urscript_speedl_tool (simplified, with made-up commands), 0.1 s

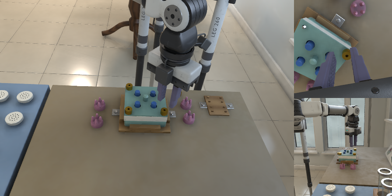R 83 395 413, 1 100 0, 77 -1 -64, 25. Base. Camera 489, 6 69 72, 100 -8 0

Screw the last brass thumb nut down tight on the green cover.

speedl(in_tool([0.139, -0.010, 0.001, 0.01, -0.04, -1.81]), a=5)
rq_move(193)
set_base([0.000, 0.000, 0.00])
